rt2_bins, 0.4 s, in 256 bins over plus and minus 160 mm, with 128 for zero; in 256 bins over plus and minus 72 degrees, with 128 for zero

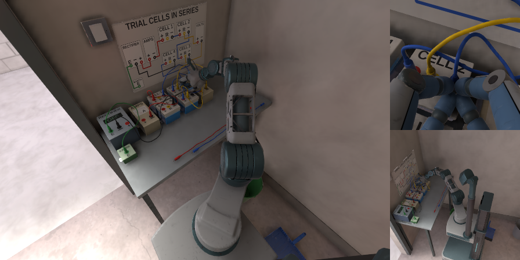R 739 -301 106, 71 29 -65, -11 -86 -50, 7, tips 0 -15 156, 13 0 156, 0 12 155, -9 0 154. Base. Head -34 50. Camera 4 120 696, 53 -36 -77, -56 -83 0

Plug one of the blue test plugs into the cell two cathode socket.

0 122 125 134 127 128 129 207 128 123 129 134 128 129 128 136 129 122 128 129 128 128 128 128 128
